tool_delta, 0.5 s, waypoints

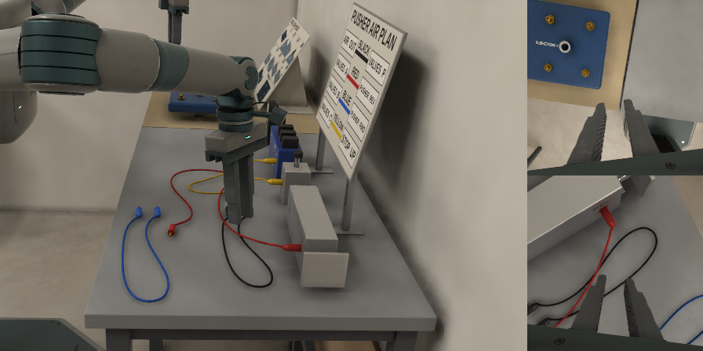R -6 513 1049, 11 99 -7, -56 0 -83, 28. L -237 377 1827, 0 100 0, 37 0 -93, 28. Base. Camera 604, 3 38 92, 100 -7 0

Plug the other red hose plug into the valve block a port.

R410513499490499577500 L500500500500500500500 B500500500
